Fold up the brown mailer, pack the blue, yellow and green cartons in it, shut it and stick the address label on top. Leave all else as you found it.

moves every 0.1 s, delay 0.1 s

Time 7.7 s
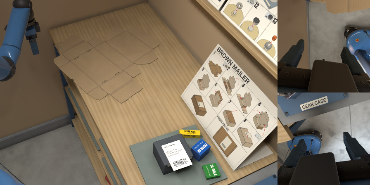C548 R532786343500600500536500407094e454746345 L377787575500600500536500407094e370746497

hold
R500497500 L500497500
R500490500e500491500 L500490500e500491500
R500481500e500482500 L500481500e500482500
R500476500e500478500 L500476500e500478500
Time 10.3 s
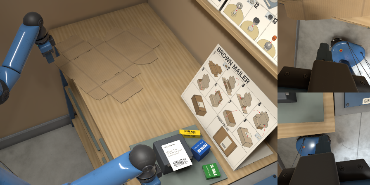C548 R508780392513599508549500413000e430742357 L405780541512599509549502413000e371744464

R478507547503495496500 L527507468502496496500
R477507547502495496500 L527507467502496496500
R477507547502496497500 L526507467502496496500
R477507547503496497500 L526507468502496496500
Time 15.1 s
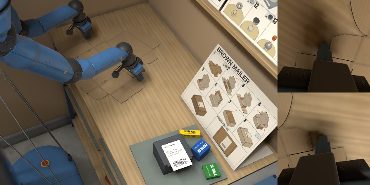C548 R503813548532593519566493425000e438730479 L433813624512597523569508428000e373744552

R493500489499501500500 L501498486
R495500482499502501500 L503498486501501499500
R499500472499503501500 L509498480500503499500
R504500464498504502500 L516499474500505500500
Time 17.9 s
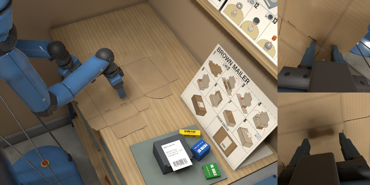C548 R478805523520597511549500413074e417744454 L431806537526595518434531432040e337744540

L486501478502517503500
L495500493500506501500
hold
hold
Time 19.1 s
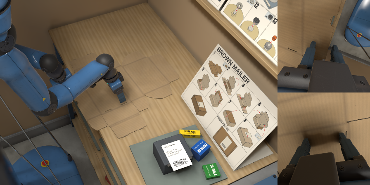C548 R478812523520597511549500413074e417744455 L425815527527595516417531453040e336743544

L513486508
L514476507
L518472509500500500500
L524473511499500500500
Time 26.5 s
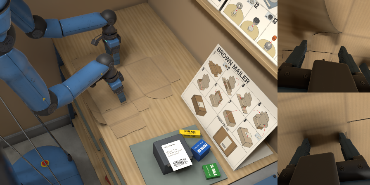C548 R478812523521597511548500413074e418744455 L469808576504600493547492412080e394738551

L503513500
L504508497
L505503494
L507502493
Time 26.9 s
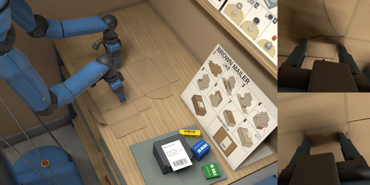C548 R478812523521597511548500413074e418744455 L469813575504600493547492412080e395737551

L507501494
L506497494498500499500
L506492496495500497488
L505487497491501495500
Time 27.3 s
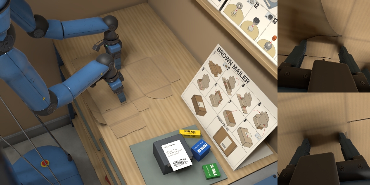C548 R478812523521597511548500413074e418744455 L470812574504600493548493412082e396737550

L504482498488501493460
L507478492487500493465
L511478483489500495473
L516487472
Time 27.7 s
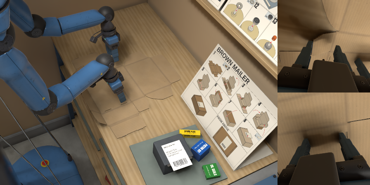C548 R478812523521597511548500412074e418744455 L470803575511598481546479414047e393738552

L519499467498500500500
R498517498 L520510465500500500500
L519519468500500500500
L517528473
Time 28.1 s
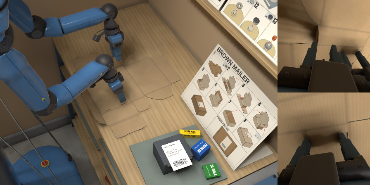C548 R478812523522597512548500412074e418744455 L476795563512597480546477414033e395737549

L514534479
L514529482
L511524484
L507515490
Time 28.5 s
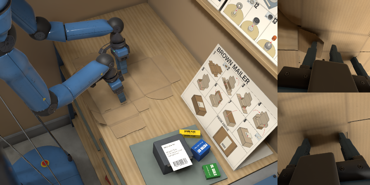C548 R478812523520597511548500412074e417744455 L482806553511597479546476414035e399736546

L503503499500500500500
L497487513504500500500
L489477522509500499516
L477484509511499497500
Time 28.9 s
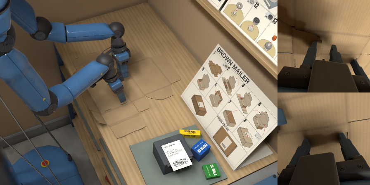C548 R478812523521597511548500412074e417744455 L482807552512598482546478414034e399736546

R498514496500499501460 L468499490512499496539
R499501487501499502460 L469511480514499496500
R499488476501499503460 L476516480514499497500
R503484464503499504500 L487520486510499498500
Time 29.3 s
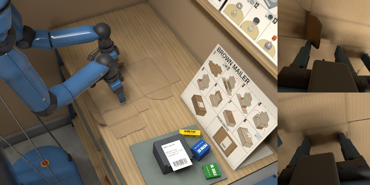C548 R478812521519597511549501413074e416745453 L470805551518598500546492412067e381744539

R503489454504499505460 L495521492506499498500
R502494449504499505460 L499519496
R502495450504500505466 L499515499
R501496451504500505500 L499511501
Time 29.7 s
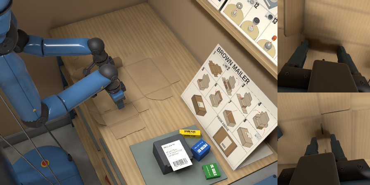C548 R479807503513598517550509414034e409746443 L467813547520597511547500412073e376745537

R499498452503500505500
R487501458502500503500
R473503464502500500500
R463505470501500498500
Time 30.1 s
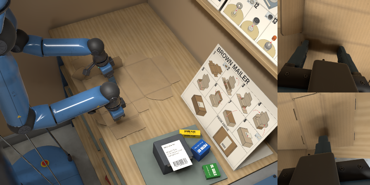C548 R476805482507597523549517415000e399746437 L467813547520597511547500412073e376744537

R460507477501500497500
R465514498504500495500
R473519516507499493500
R486514515505499496500
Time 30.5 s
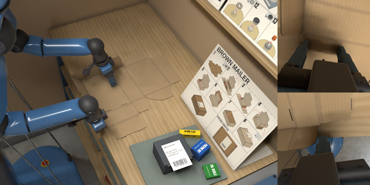C548 R459809473512595527550518415000e379742429 L467813547521597511547500412073e376744537

R496506510503500499500
hold
hold
R509500515501501502500
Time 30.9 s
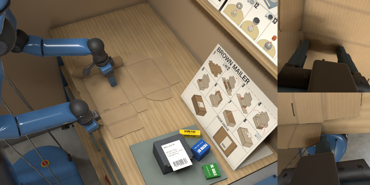C548 R455812476516593532551520416000e375740425 L467813547521597511547500412073e376745537

R516498523502502503500
R525496526503498504500
R528496526503491505500
R526499530502486505500
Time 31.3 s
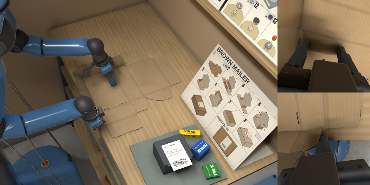C548 R461809481514593535550524417000e381743428 L467812547521597512547500412073e376744537

R519502533500483504500
R508505536499480501500
R503499536498478497500
R496496533495478495500 L498511500
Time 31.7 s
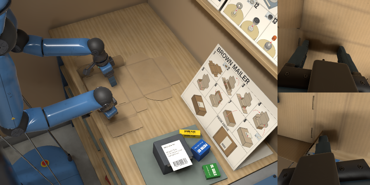C548 R468808494501592538568528432000e397746435 L467813547521597511547500412073e376745537

R491496530494478494500
R485497526493479494500
R481500521493480494500
R476504512494481495500
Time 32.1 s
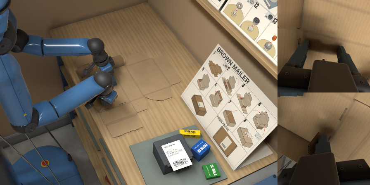C548 R463806508498596528590514459000e405746439 L467813547521597511547500412073e376745537

R473508503496484497500
R482507499498490499500
R498502499500499501500
R521496499503512503500
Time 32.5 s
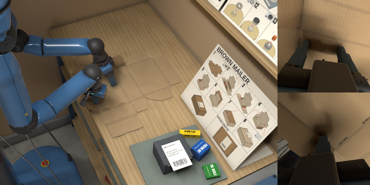C548 R454808509498598522597507477000e403746437 L467813547521597511547500412073e376745537

R538493496506522506500
R536497482509527509500
R527502468510528509540
R522503466504525506540
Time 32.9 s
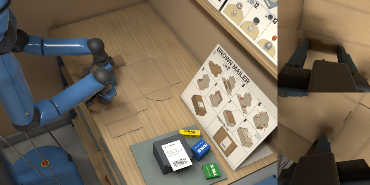C548 R466807504497594533583521448000e403746438 L467813547521597511547500412073e376745537

R525501475496520503540
R535498494489510500540
R543495512484501499540
R547496521484502501540
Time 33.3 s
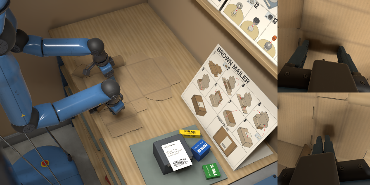C548 R476807495501596529568521430015e407746440 L467813547521597511547500412073e376745537

R547499522487510503540
R546501522491519505536
R542502522494524506500
R526502514497516504500
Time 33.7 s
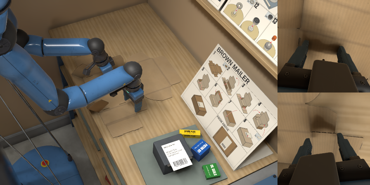C548 R499806506498600509552509415079e436738459 L467813547521597511547500412073e376745537

hold
R501501500501501500500
hold
R501501500500500500500
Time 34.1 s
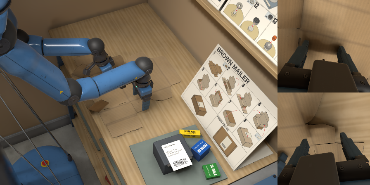C548 R503806508496600508543509410080e439737461 L467813547521597511547500412073e376745537

R502503501
R502511503
R502517504500501500500
R502517503
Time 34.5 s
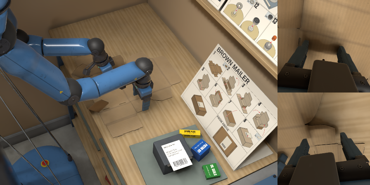C548 R503809508496600508543509410080e440736462 L467813547521597511547500412073e376745537

R501513502
R500507504
R499503507
R498503509
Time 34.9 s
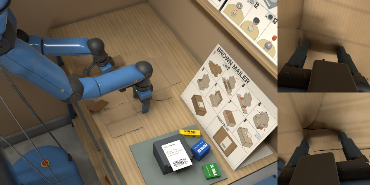C548 R503813509497600508542508410080e440736462 L467813547521597511547500412073e376744537

R497502509501500501500
R498498507502500502500
R498493506505500503488
R499486504509500504500
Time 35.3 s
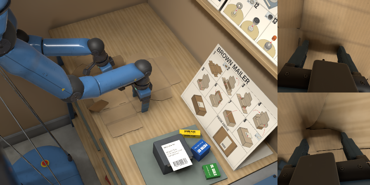C548 R502812511496600508542509409082e440736463 L467813547521597511547500412073e376745537

R499481504512500506460
R496478509513499507467
R492477516511499506476
R487485527
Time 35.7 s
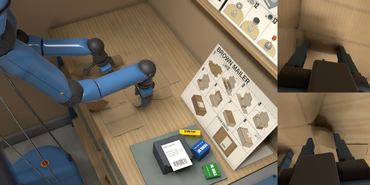C548 R503804510491598520541522411045e440737459 L467812547521597512547500412072e376745537

R484497533501500502500
R483507535500500501500
R484518534500500500500
R486528530500500501500
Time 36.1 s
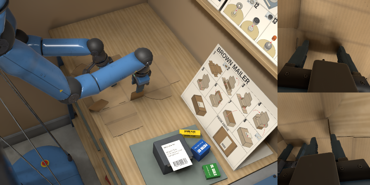C548 R498795521490597522541524412035e439736463 L467812547521597512547500412073e376744537

R489536524
R492534521
R494524518
R496514510
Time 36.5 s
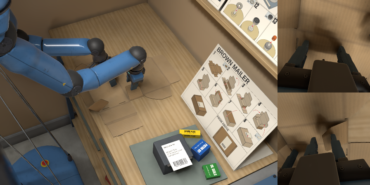C548 R492807533489597521541524412035e439734469 L467813547520597511547500412073e376745537

R499503502500500500500
R504490492496500500500
R508481481491499501495
R513483474487499502500
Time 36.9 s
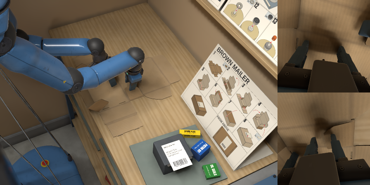C548 R491808534490598519541522411035e440733470 L467813547521597511547500412073e376745537

R517491470484499503481
R522501473485499504500
R525508479488499504500
R517507488493499502500
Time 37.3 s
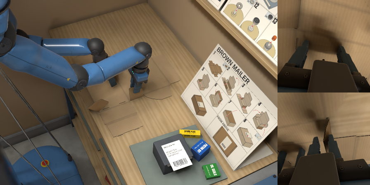C548 R498803521486599499542505409017e446729473 L467813547521597511547500412073e376745537

R507503496
hold
hold
hold
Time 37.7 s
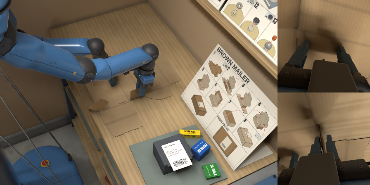C548 R502805518484598493542500409016e451725475 L467813547520597511547500412073e376745537

hold
hold
hold
R502502501
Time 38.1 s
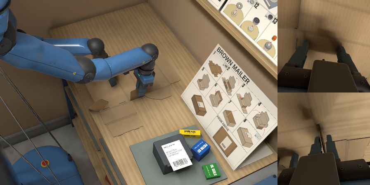C548 R502805518484599493542500409016e451725475 L467813547520597511547500412073e376745537

R503502501
R503502501
hold
R502501501
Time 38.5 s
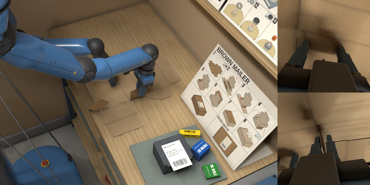C548 R502805518484599493542500409016e451724475 L467813547520597511547500412073e376745537

hold
R502501501500500500496
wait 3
R501501500499500501497
hold
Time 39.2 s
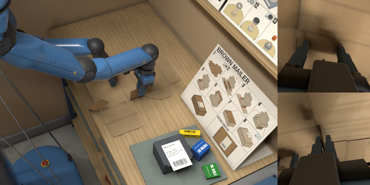C548 R502805518484599493542500409009e452724476 L467813547520597511547500412073e376745537

R501501500500500500497
hold
R501501499
R498498497
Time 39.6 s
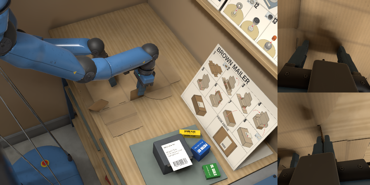C548 R502805519484599493543501410007e451724476 L467813547520597511547500412073e376745537

R493494495500500499500
R489492493501500495500
R487491493503501491500
R489493493505501488500
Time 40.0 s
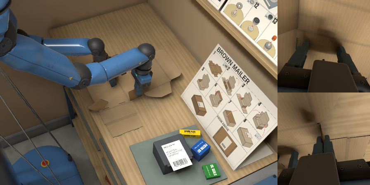C548 R499803517488599495543501410007e445731471 L467813547520597511547500412073e376745537

R491495495506500486500
R491496496507500485500
R491497496507500485500
R490499495507500484500
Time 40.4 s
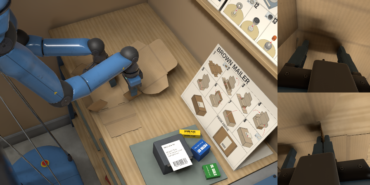C548 R494801515509599505542500409007e429741460 L467813546520597511546500411073e376745537

R490500495507500484500
R489502495507500485500
R486505494506500487500
R482510491504500492500
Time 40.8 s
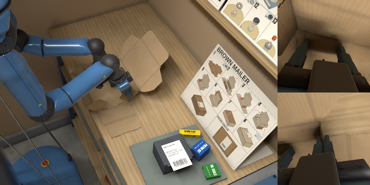C548 R490800513534593516543500410007e414745448 L467813546520597511546500411073e376744537

R480516490502500496500
R480522490
R484523491499501501500
R493517495
